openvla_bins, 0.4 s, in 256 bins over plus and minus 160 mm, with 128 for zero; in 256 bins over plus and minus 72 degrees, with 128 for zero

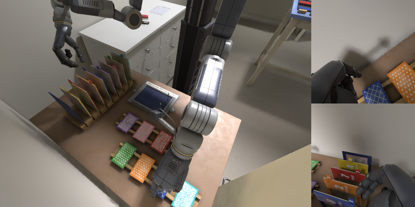R -321 -172 609, 51 72 47, -55 69 -47, 17, tips 15 31 125, 24 62 125, 6 62 126, -10 40 67, -21 39 59. L 24 228 455, -1 61 79, 54 -66 52, 67, tips 15 9 124, 15 -103 125, 6 -43 74, -10 -40 66, -21 -39 59. Base. Camera 571, 1 -61 -79

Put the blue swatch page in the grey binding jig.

128 128 129 128 128 128 44 128 128 128 128 128 128 128 128 128 128 128 128 128 128 128 129 130 129 128 128 128 179 128 128 128 128 128 128 128 128 128 128 128 128 128 128 128 128 128 128
